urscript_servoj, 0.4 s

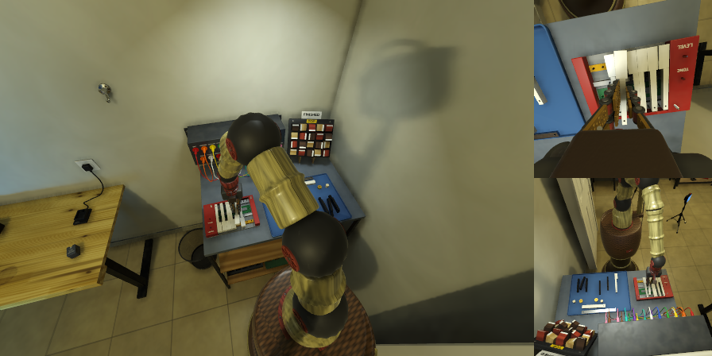R joints 1 20 36 92 0 31 -156, 570 -13 91, -1 0 -100, 43 90 -1, 11. Torso joints 276. Base. Camera 43 150 963, 54 -36 -76, -55 -84 0
servoj([0.0260, 0.3564, 0.6352, 1.6103, -0.0035, 0.5403, -2.7198])
rq_move(233)
set_torso([0.276])
set_base([0.000, 0.000, 0.0000])

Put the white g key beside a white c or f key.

servoj([0.0191, 0.3846, 0.6445, 1.5921, 0.0121, 0.5161, -2.8486])
rq_move(240)
